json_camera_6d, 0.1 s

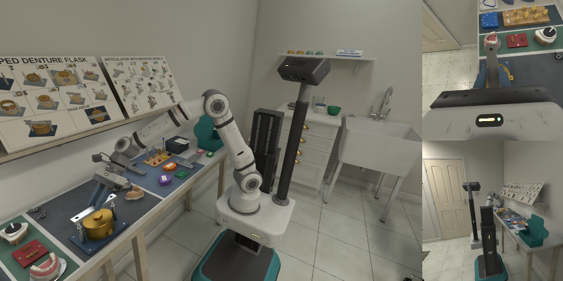R -403 223 721, -38 87 -30, -86 -23 45, 26. Base. Camera 645, 4 -91 -40
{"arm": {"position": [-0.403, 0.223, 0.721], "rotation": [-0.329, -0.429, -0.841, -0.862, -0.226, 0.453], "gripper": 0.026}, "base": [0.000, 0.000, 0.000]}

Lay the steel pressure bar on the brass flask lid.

{"arm": {"position": [-0.403, 0.224, 0.722], "rotation": [-0.329, -0.431, -0.840, -0.862, -0.226, 0.453], "gripper": 0.000}, "base": [0.000, 0.000, 0.000]}
